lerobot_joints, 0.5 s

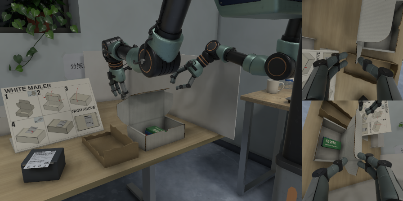R joints 3 0 99 35 -69 -22, 555 -114 265, 51 54 -68, 74 13 66, 23, tips 0 -21 145, 12 19 147, -12 19 147. L joints 26 -4 74 10 -80 6, 630 149 235, 32 -25 -91, -95 -12 -30, 24, tips 0 21 145, 12 -20 147, -12 -20 147. Torso joints 905. Base. Camera -315 612 495, 80 -53 -27, -56 -83 -1
{"right_j1.pos": 3.4, "right_j2.pos": 0.3, "right_j3.pos": 99.1, "right_j4.pos": 35.2, "right_j5.pos": -69.4, "right_j6.pos": -22.3, "right_grip.pos": 18, "right_thumb_x.pos": 0.0, "right_thumb_y.pos": -20.9, "right_thumb_z.pos": 145.4, "right_index_x.pos": 11.5, "right_index_y.pos": 19.5, "right_index_z.pos": 146.6, "right_middle_x.pos": -11.5, "right_middle_y.pos": 18.8, "right_middle_z.pos": 146.5, "left_j1.pos": 25.7, "left_j2.pos": -4.0, "left_j3.pos": 73.5, "left_j4.pos": 10.4, "left_j5.pos": -79.7, "left_j6.pos": 5.6, "left_grip.pos": 19, "left_thumb_x.pos": 0.0, "left_thumb_y.pos": 20.9, "left_thumb_z.pos": 145.1, "left_index_x.pos": 11.5, "left_index_y.pos": -20.3, "left_index_z.pos": 146.6, "left_middle_x.pos": -11.5, "left_middle_y.pos": -19.8, "left_middle_z.pos": 146.8, "t1.pos": 904.7, "forward.pos": 0.0, "left.pos": 0.0, "turn_left.pos": 0.0}

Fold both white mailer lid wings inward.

{"right_j1.pos": 23.1, "right_j2.pos": -1.8, "right_j3.pos": 77.3, "right_j4.pos": 16.5, "right_j5.pos": -79.6, "right_j6.pos": -2.1, "right_grip.pos": 18, "right_thumb_x.pos": 0.0, "right_thumb_y.pos": -20.9, "right_thumb_z.pos": 145.3, "right_index_x.pos": 11.5, "right_index_y.pos": 19.6, "right_index_z.pos": 146.5, "right_middle_x.pos": -11.5, "right_middle_y.pos": 18.8, "right_middle_z.pos": 146.4, "left_j1.pos": 25.5, "left_j2.pos": -4.0, "left_j3.pos": 73.9, "left_j4.pos": 10.4, "left_j5.pos": -79.9, "left_j6.pos": 5.6, "left_grip.pos": 19, "left_thumb_x.pos": 0.0, "left_thumb_y.pos": 20.2, "left_thumb_z.pos": 144.8, "left_index_x.pos": 11.5, "left_index_y.pos": -20.2, "left_index_z.pos": 146.6, "left_middle_x.pos": -11.5, "left_middle_y.pos": -20.2, "left_middle_z.pos": 146.9, "t1.pos": 904.7, "forward.pos": 0.1, "left.pos": -0.1, "turn_left.pos": 0.0}
